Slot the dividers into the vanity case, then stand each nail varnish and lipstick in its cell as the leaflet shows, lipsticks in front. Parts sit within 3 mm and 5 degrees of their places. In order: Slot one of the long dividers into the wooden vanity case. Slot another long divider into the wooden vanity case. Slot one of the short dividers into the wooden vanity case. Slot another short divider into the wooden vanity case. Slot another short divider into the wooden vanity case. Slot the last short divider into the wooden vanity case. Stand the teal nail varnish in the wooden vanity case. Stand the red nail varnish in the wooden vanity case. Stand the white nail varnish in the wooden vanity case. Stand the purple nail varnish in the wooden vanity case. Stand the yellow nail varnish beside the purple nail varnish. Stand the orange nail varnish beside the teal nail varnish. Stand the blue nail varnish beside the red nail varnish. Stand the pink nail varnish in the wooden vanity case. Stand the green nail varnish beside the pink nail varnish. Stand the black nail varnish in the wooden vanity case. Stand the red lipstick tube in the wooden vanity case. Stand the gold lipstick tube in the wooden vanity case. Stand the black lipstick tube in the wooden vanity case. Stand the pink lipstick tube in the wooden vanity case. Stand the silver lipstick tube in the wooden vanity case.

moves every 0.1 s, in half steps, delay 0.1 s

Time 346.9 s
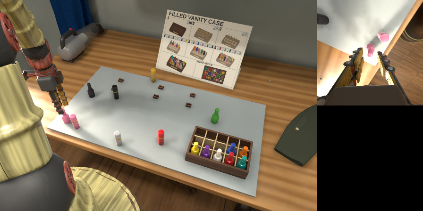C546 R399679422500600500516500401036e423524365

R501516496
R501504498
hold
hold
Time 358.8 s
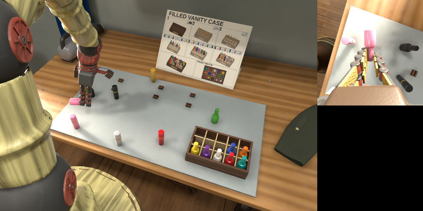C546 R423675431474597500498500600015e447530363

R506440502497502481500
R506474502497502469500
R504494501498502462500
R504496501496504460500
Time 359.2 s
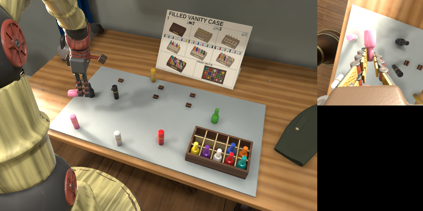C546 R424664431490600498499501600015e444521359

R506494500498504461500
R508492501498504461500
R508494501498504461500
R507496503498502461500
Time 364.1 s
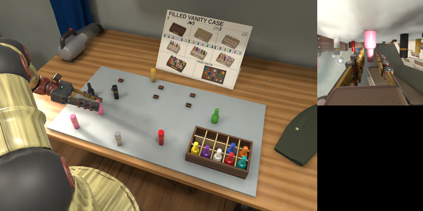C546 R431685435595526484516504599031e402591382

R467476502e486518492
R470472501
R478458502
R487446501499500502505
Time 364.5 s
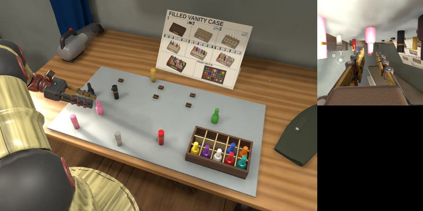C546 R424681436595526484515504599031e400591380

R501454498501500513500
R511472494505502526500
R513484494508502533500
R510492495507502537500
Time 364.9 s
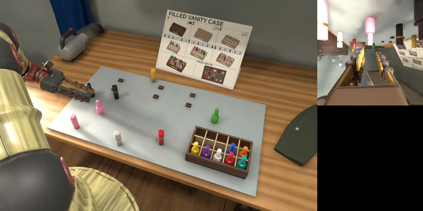C546 R425673436591538485515503599031e401578379

R510492497507502537500
R510494497507502537500
R510494495508502540500
R512494496508502540500
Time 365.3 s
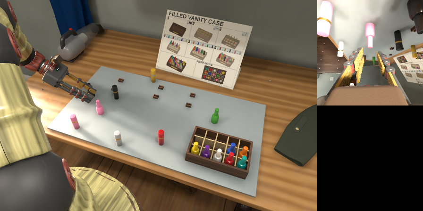C546 R426673436579559486515502599036e408560377

R512492496506502539500
R512494496507502537500
R512494496507502537500
R512494496506502539500
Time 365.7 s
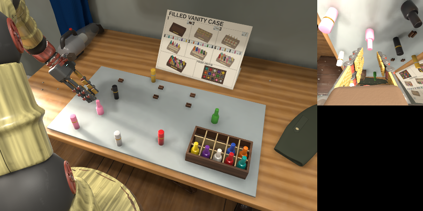C546 R429673435557582490516501599036e418545372

R512492496506502539500
R512492496507502537500
R513494494507502537500
R513494494507502537500
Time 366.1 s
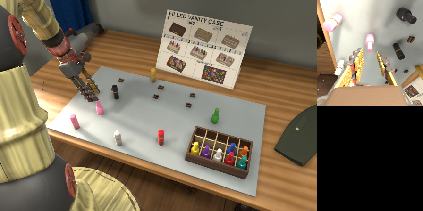C546 R432672435532595494517501599036e430534368

R510494495507502537500
R510494495508502535500
R510494495506500528500
R508494497503500520500
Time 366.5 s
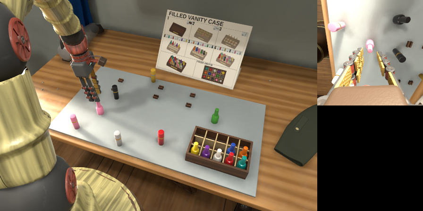C546 R434672435507600499518500598036e440527364

hold
R501496498
R499496497500500500500
hold
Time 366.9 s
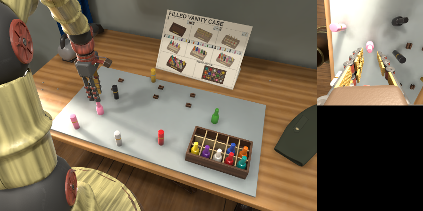C546 R434671435500600500518500598036e444526363

R501498496500502500500
R500504496500508500500
R497514497500516500500
R494522498502522501500
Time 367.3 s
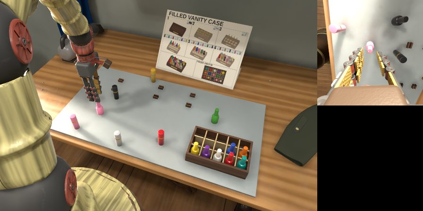C546 R434672434500600500522500597036e444526363

R494530498502524501500
R497536497500516500500
R500538496500506500464
R501528498
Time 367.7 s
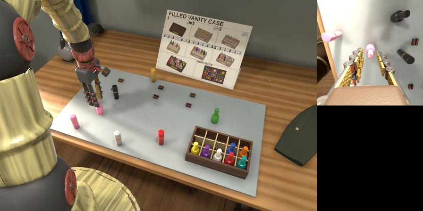C546 R433680434500600499535500594036e443530366

R501514496
R501502498
R501498496
hold
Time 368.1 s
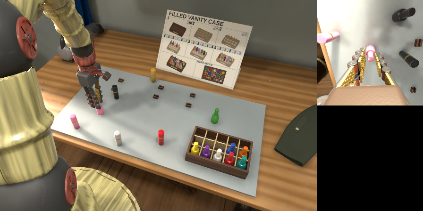C546 R433684434500600500535500594020e443533368

hold
hold
hold
R501476498
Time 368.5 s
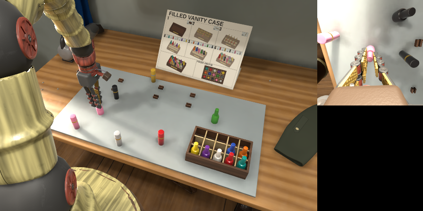C546 R433684434500600500535500594015e443533368

R503452497
R514422493
R527408485
R550410477
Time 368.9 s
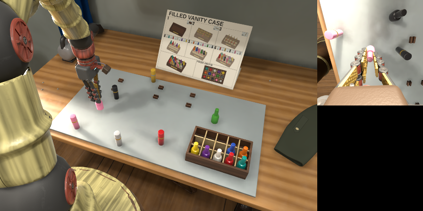C546 R435673434500600501535499594014e444527364

R572426466
R586450461
R596472458
R600488454
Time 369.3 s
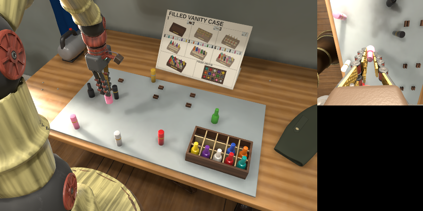C546 R450659427499600501535500594014e451516354

R600494454
R601498452
R603498452
R604496455
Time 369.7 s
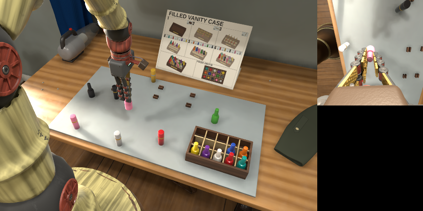C546 R471659418499600500535500594014e461512348

R603498452
R603498452
R603498452
R602496454
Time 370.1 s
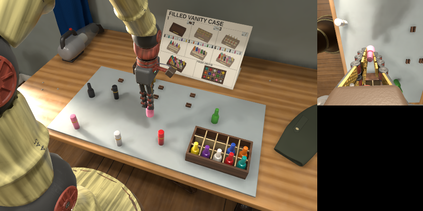C546 R493659408499600500535500594014e470510343

R602498454
R603498452
R603498452
R603498452
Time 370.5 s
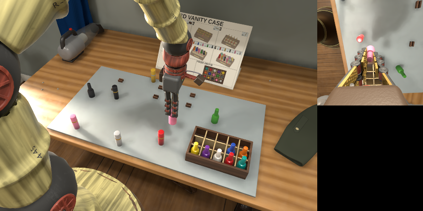C546 R514659399499600500535500594014e480510339

R602498454
R604498455
R602498454
R600498454
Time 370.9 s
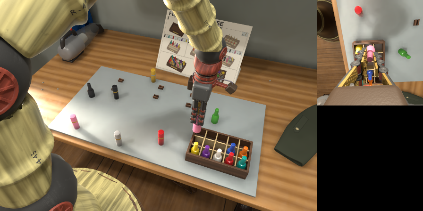C546 R535659390499600500535500594014e490511335

R595496456
R574498465
R548498476
R522498487
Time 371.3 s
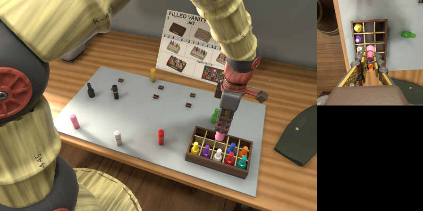C546 R553659382499600500535500594014e499513332

R506496496
hold
hold
hold
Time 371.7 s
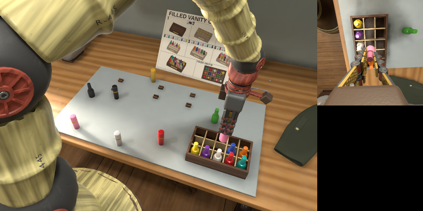C546 R555659381500600500535500594014e501514332

hold
R496498500
hold
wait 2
R498510499
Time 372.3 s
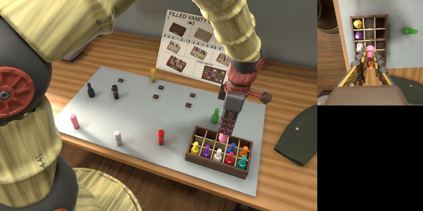C546 R555659381500600500535500594015e501514332

R496526499
R496546499
R498558499
R496566499
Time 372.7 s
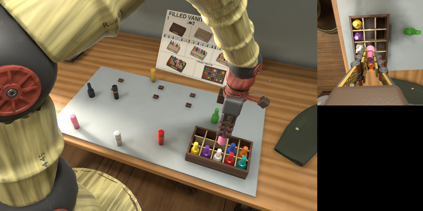C546 R555665381499600500535500594014e503517334

R498562499
R496548499
R497530497
R498514499
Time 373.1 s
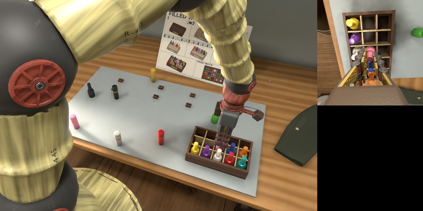C546 R554678381499600500535501594014e508525339

R498506499501500498512
hold
R496500499500500500500
hold
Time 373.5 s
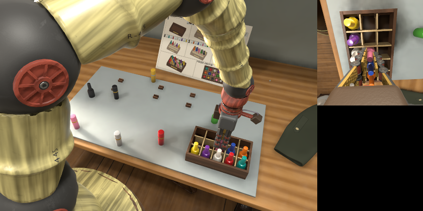C546 R555681381500600500535500594014e508527339

hold
hold
hold
hold
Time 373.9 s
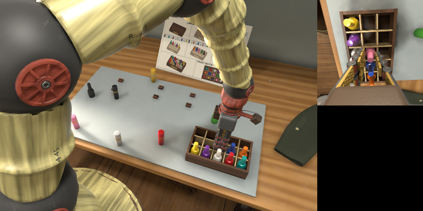C546 R554681381500600500535500594027e508527339

hold
R498478499
R500456500
R502428507
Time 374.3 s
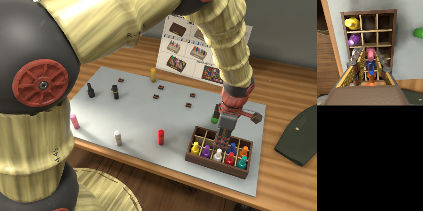C546 R554679381500600500535500594027e508526339

R499416519500500500509
R501424548500506500500
R505446575497510501500
R509472592497512501500
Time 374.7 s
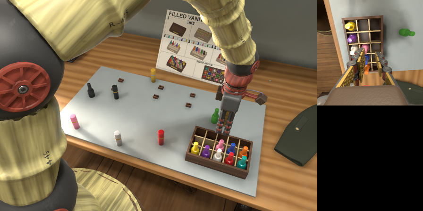C546 R555663388500600501538499593028e503518337

R510490601500512500500
R508498600502514501500
R507502595502514501500
R506522582503512499500
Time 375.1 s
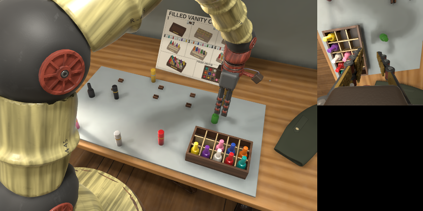C546 R557662407500600499545501589036e505524347

R505546564503508499500
R503550536
R501538513
R500518500
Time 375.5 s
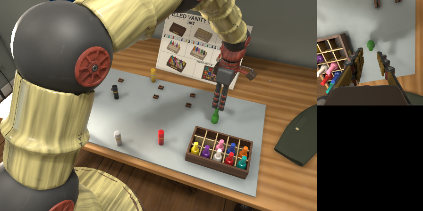C546 R559671422499600499551501586036e508534357

hold
hold
hold
R492514503
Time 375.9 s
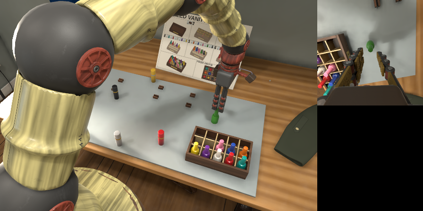C546 R559672422500600500551500586036e508536358

R486532507
R487544506
R495544502500500500464
R499532497
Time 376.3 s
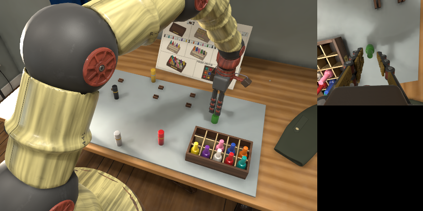C546 R557680423500600500551500586036e509540360

R500518496
R499504497
hold
hold
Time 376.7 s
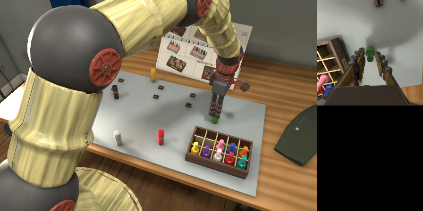C546 R557684423500600500551500586024e510543361

hold
hold
hold
R501474498
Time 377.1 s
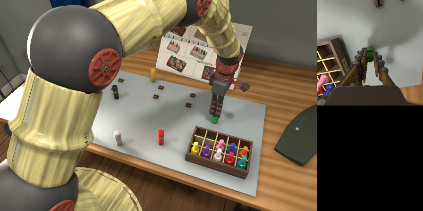C546 R557684423500600500551500586015e510543362

R499450497
R497418492
R492402477
R484404453500496500500
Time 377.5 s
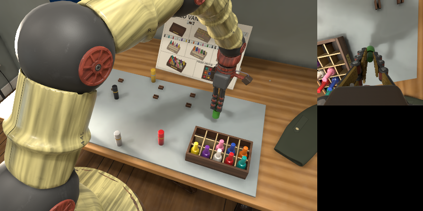C546 R557672422500600500551500586015e508537359

R475424428499490502500
R468456408497486501500
R468478397497486501500
R465494392497486501500
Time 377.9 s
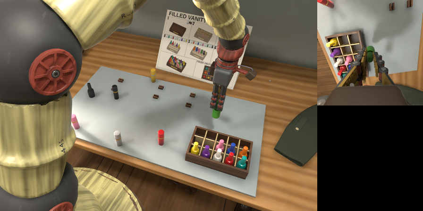C546 R551659406500600500544500590015e501521347

R467496399497486501500
R471498420497488501500
R480498447498492499500
R491498473
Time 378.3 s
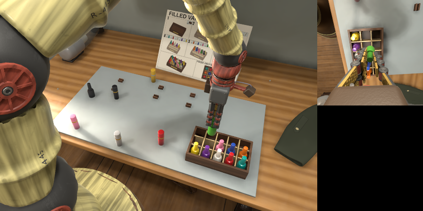C546 R545659387500600500536500593015e497513336

hold
hold
R498496499
hold
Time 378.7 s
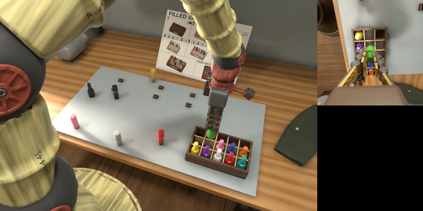C546 R545659385500600499535500594015e496512334

hold
R497494497
hold
R499496497
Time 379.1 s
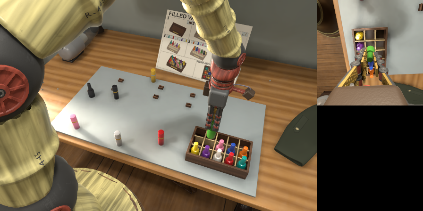C546 R544659385500600500535500594015e496512334

hold
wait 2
R498510499
R498526499
R499548497
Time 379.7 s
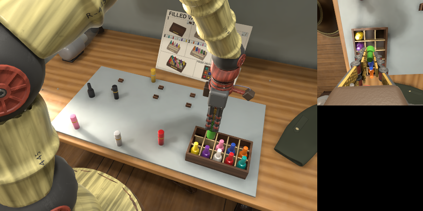C546 R544661385500600499535500594015e496512334

R501560498
R499566497
R498562499
R498548499
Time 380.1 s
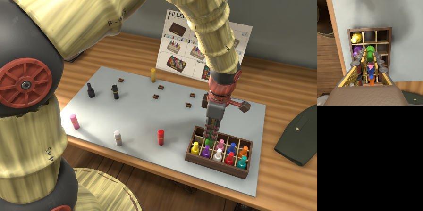C546 R545674385500600499535501594015e501520339

R497532497
R499514497
R499504497502500501512
R498500499
